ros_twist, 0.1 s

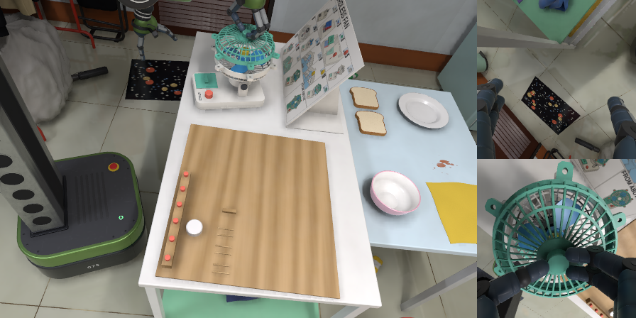R 623 -69 1024, 2 -5 -100, 52 -85 6, 17, tips 0 -17 128, 12 18 130, -12 17 130. L 420 308 749, 37 11 -92, -89 -25 -39, 126, tips 0 75 145, 12 -74 147, -12 -74 147. Base. Camera 258 -885 1578, 28 55 -79, 94 -32 11

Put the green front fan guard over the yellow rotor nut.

right_twist: {linear: {x: -0.002, y: -0.001, z: -0.048}, angular: {x: 0.00, y: 0.00, z: 0.00}}
right_gripper: {position: 0.002}
right_thumb: {thumb_x: 0.000, thumb_y: 0.000, thumb_z: 0.000}
right_index: {index_x: 0.000, index_y: 0.000, index_z: 0.000}
right_middle: {middle_x: 0.000, middle_y: 0.000, middle_z: 0.000}
left_twist: {linear: {x: 0.000, y: 0.000, z: 0.000}, angular: {x: 0.00, y: 0.00, z: 0.00}}
left_gripper: {position: 0.126}
left_thumb: {thumb_x: 0.000, thumb_y: 0.000, thumb_z: 0.000}
left_index: {index_x: 0.000, index_y: 0.000, index_z: 0.000}
left_middle: {middle_x: 0.000, middle_y: 0.000, middle_z: 0.000}
cmd_vel: {linear: {x: 0.000, y: 0.000}, angular: {z: 0.00}}
